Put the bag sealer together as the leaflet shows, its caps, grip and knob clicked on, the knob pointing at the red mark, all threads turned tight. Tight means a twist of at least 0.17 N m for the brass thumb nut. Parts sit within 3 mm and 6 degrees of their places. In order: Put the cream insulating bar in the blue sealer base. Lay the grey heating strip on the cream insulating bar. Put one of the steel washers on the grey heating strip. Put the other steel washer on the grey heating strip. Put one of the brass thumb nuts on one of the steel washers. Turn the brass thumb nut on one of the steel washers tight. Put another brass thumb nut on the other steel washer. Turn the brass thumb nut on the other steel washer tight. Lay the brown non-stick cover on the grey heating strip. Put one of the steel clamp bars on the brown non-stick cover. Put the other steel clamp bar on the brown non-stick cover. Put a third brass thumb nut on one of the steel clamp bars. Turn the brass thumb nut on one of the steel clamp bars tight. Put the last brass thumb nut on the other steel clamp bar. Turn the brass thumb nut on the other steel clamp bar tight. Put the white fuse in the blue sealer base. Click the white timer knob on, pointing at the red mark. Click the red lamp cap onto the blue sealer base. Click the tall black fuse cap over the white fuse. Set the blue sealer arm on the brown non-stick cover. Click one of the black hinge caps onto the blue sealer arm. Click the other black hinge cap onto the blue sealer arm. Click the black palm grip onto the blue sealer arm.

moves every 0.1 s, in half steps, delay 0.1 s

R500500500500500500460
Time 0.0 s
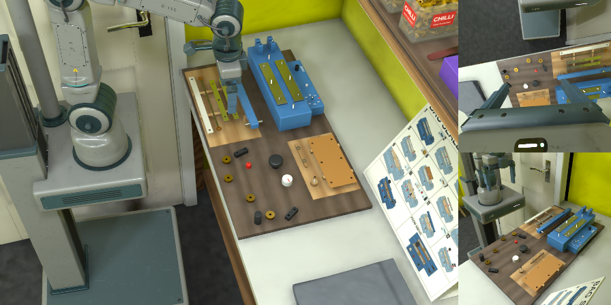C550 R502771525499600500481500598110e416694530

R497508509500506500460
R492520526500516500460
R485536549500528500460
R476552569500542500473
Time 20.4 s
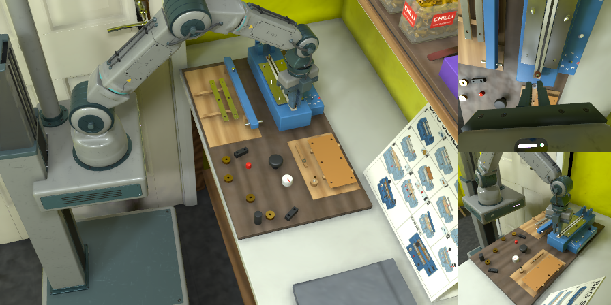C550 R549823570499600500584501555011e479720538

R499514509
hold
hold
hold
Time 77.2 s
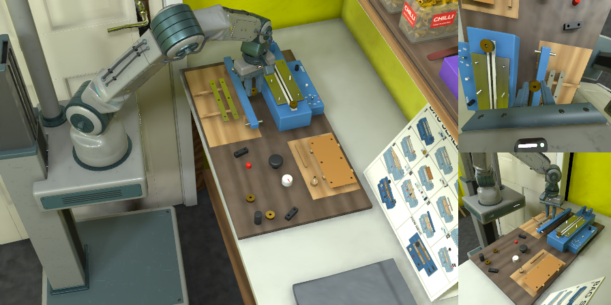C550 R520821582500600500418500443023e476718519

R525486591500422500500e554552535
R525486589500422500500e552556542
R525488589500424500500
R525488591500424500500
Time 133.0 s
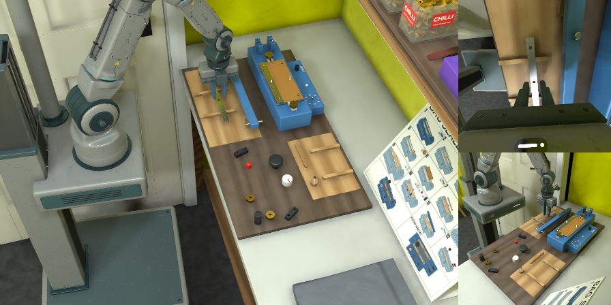C550 R493838591500600500596501528021e455708557

hold
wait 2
R501510502
R501520502
R501520502e518510503
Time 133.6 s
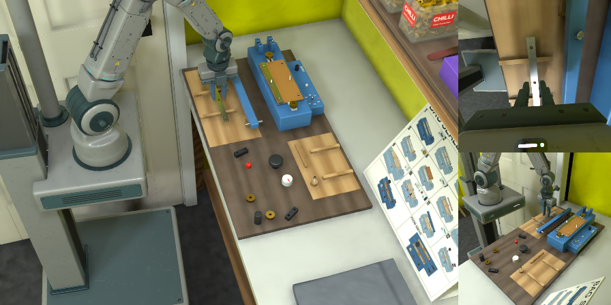C550 R493839591500600500596501528021e455708557

R500512500e512508498
Re506504498
R500502500
hold
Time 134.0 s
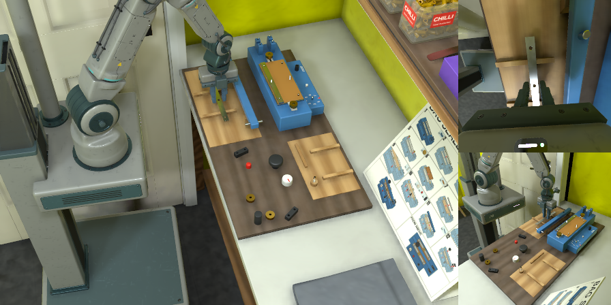C550 R493842592499600500596501528021e458710558

hold
R500500500500500500478
hold
hold
hold
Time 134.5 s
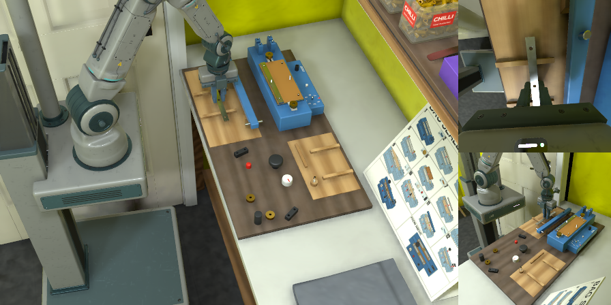C550 R493842592499600500596501528015e458710558

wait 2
R508480499
R520458502
R542436507
R565428512
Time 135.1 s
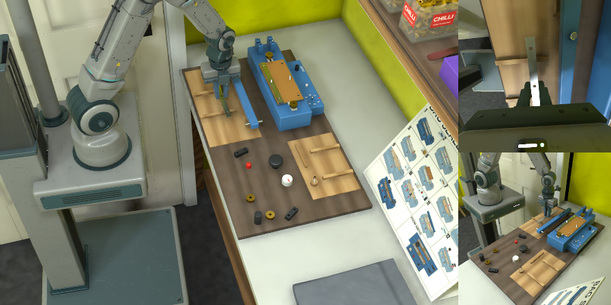C550 R496837592500600500596501528015e456708556

R583430515
R591440514
R598452516
R603462519
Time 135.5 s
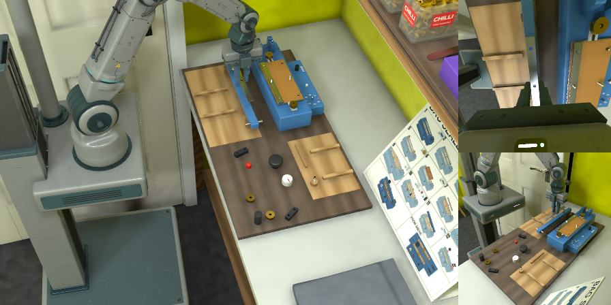C550 R513823596499600500596501528015e458708554

R605480518
R607494520
R605506518
R596514517
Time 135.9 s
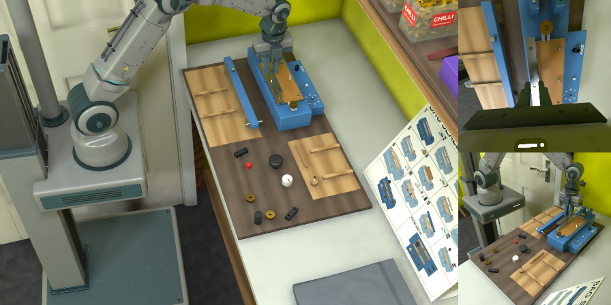C550 R535819600499600500596501528015e469717557

R567520512
R538520507
R516512503
R504504501
